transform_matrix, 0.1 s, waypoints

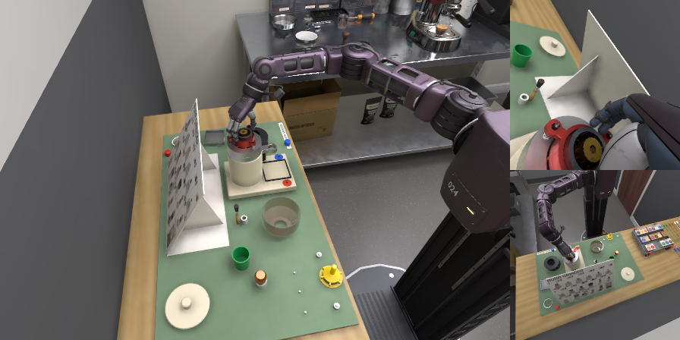R 554 -410 1038, -2 0 -100, 87 50 -1, 58, tips 12 4 105, 20 75 105, 5 75 105, -9 35 54, -18 32 49. Base. Camera 635 340 1665, -10 -68 -73, -99 17 -2
matrix: -0.500 0.866 -0.018 0.554 0.866 0.500 0.002 -0.410 0.011 -0.015 -1.000 1.038; gripper: 0.058; thumb: 0.012 0.004 0.105; index: 0.020 0.075 0.105; middle: 0.005 0.075 0.105; ring: -0.009 0.035 0.054; little: -0.018 0.032 0.049
base: 0.000 0.000 0.000

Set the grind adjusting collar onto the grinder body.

matrix: -0.500 0.866 -0.018 0.554 0.866 0.500 0.002 -0.411 0.011 -0.014 -1.000 1.055; thumb: 0.013 0.005 0.105; middle: 0.005 0.074 0.105; ring: -0.008 0.035 0.055; little: -0.018 0.032 0.050
